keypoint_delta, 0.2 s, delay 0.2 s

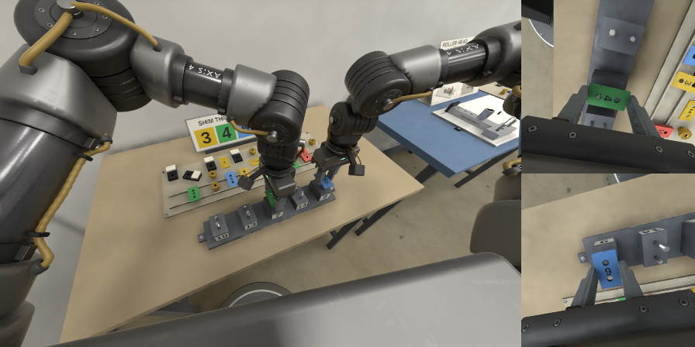R 196 420 328, 0 100 0, -92 0 -38, 33. L 37 422 263, 0 100 0, -38 0 93, 59. Base. Head -10 50. Camera 1364, 0 77 64, 100 0 0

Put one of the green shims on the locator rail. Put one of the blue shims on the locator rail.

R501510499469500488529500513 L501511500503499491495499509 B500500500 E499500
